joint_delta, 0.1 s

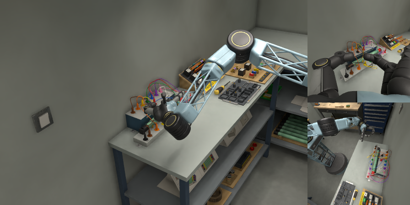R joints 6 74 63 95 42 -114 36, 852 203 269, 73 -67 -16, -68 -74 0, 24, tips 0 -24 158, 30 124 157, 0 23 160, -30 125 157. Torso joints 606. Base. Camera 131 1331 1099, 47 -71 -52, -85 -51 -7

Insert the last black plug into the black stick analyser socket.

R490489489499523503511501t500500500i500501500m500500500r500500500
